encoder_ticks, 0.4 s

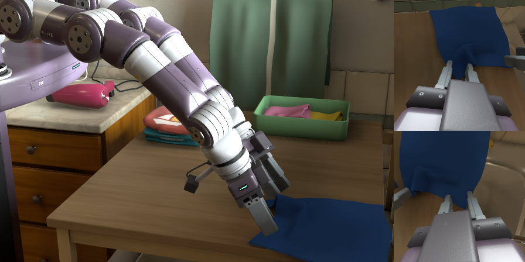R joints 12 79 7 41 29 31 -54, 704 -270 853, 45 16 -88, 34 -94 0, 38. L joints -27 85 9 34 -35 7 38, 702 -115 850, 67 -26 -70, -36 -93 0, 34. Torso joints 759. Base. Camera 850 -1221 1383, -26 90 -34, 96 28 -1
2185,2947,2131,2511,2376,2404,1434,38,1745,3019,2149,2435,1653,2130,2484,34,759,0,0,2048

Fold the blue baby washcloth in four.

2184,2999,2107,2468,2364,2416,1449,38,1744,3123,2033,2425,1731,2150,2406,34,759,0,0,2048
